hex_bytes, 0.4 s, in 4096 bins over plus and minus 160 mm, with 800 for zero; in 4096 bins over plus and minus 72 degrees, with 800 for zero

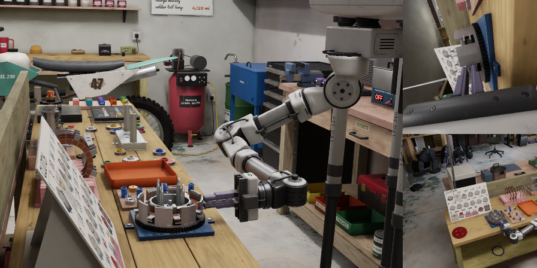R 28 458 1318, -97 5 -25, 5 100 1, 7. Base. Camera 511, 1 22 98, 100 -2 0

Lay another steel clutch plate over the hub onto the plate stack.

8396C56B0800800800EC7800800800
